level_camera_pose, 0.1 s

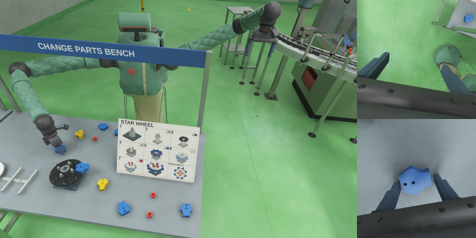R -678 951 797, 0 100 0, 76 0 -65, 70. L 442 456 1063, 0 100 0, -100 0 5, 110. Base. Camera 970, 2 66 75, 100 -3 0
R331738449500600500576500435070 L611614516500600500400500505110 B500500500

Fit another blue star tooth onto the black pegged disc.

R331738449500600500576500435030
